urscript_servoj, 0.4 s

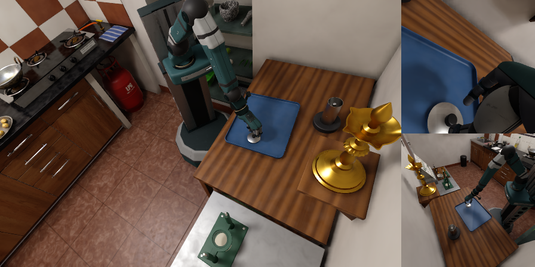R joints -14 40 119 -15 0, 566 143 60, 0 0 -100, 97 24 0, 20, tips 15 22 124, 15 72 125, 7 44 74. Torso joints 623. Base. Camera 1083 -164 963, -58 6 -81, 38 90 -20
servoj([-0.2458, 0.6919, 2.0693, -0.2674, -0.0005])
rq_move(201)
set_thumb([0.015, 0.022, 0.124])
set_index([0.015, 0.072, 0.125])
set_middle([0.007, 0.044, 0.074])
set_torso([0.623])
set_base([0.000, 0.000, 0.0000])

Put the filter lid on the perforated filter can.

servoj([-0.2420, 0.7174, 2.0578, -0.2806, -0.0041])
rq_move(212)
set_thumb([0.015, 0.027, 0.124])
set_index([0.015, 0.067, 0.125])
set_middle([0.007, 0.043, 0.073])
set_base([0.000, 0.000, 0.0001])
